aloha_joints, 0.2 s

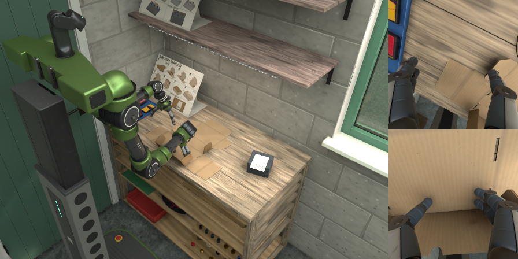R joints -9 10 84 38 -85 102, 523 -84 879, 0 -1 -100, -6 -100 1, 80, tips 0 -49 145, 12 47 147, -12 48 147. L joints -2 25 72 25 -83 109, 646 183 935, 2 21 -98, 32 -93 -19, 126, tips 0 77 144, 12 -74 147, -12 -74 147. Torso joints 741. Camera -544 -1166 2274, 58 53 -62, 67 -74 0
[-0.037, 0.444, 1.252, 0.444, -1.441, 1.904, 1.00, 0.000, 0.077, 0.144, 0.012, -0.074, 0.147, -0.012, -0.074, 0.147, -0.156, 0.167, 1.463, 0.670, -1.476, 1.774, 0.63, 0.000, -0.049, 0.145, 0.012, 0.047, 0.147, -0.012, 0.048, 0.147, 0.741]

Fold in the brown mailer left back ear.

[-0.007, 0.455, 1.141, 0.458, -1.365, 1.834, 1.00, 0.000, 0.076, 0.145, 0.012, -0.074, 0.147, -0.012, -0.074, 0.147, -0.148, 0.169, 1.430, 0.687, -1.456, 1.748, 0.61, 0.000, -0.050, 0.146, 0.012, 0.048, 0.147, -0.012, 0.041, 0.147, 0.741]
